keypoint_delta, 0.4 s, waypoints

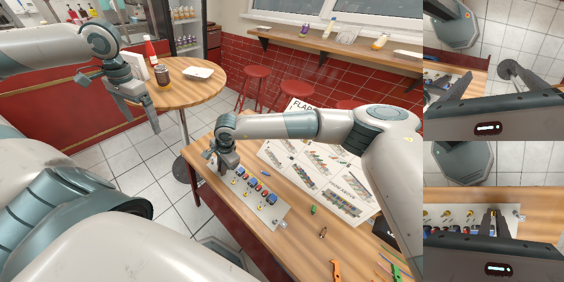R 46 555 319, 0 100 0, -54 0 84, 14. L -252 345 392, 0 100 0, -88 0 48, 128. Base. Camera 575, 0 75 67, 100 0 0

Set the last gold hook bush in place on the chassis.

R500500500507500488491500513 L500500500 B500500500
